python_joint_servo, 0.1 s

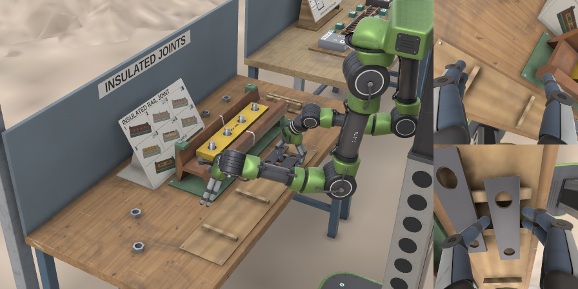R joints -21 -13 107 -14 -56 -157, 432 -112 28, 0 1 -100, -100 -3 0, 55, tips 0 -36 146, 12 35 147, -12 36 147. L joints 30 0 107 54 -84 85, 543 343 144, 47 -1 -88, 41 -88 23, 126, tips 0 75 145, 12 -74 146, -12 -73 147. Torso joints 704. Base. Camera -364 1812 1415, 43 -73 -54, -86 -51 0
right.servo_j([-0.358, -0.219, 1.860, -0.248, -0.983, -2.740])
right.gripper.move(0.055)
right.move_thumb(0.000, -0.036, 0.146)
right.move_index(0.012, 0.035, 0.147)
right.move_middle(-0.012, 0.036, 0.147)
left.servo_j([0.516, -0.001, 1.860, 0.946, -1.470, 1.478])
left.gripper.move(0.126)
left.move_thumb(0.000, 0.075, 0.145)
left.move_index(0.012, -0.074, 0.146)
left.move_middle(-0.012, -0.073, 0.147)
torso.move(0.704)
base.move(0.000, 0.000, 0.000)

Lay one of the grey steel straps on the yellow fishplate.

right.servo_j([-0.357, -0.220, 1.856, -0.248, -0.976, -2.738])
right.gripper.move(0.052)
right.move_thumb(0.000, -0.034, 0.146)
right.move_index(0.012, 0.033, 0.147)
right.move_middle(-0.012, 0.033, 0.147)
left.move_index(0.012, -0.073, 0.147)
